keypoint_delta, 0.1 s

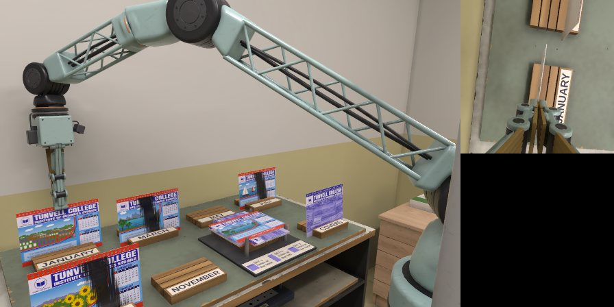R -474 328 895, 6 100 -8, 63 -10 -77, 0. Camera 498, 0 20 98, 100 -2 0

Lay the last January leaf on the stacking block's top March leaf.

R500495500
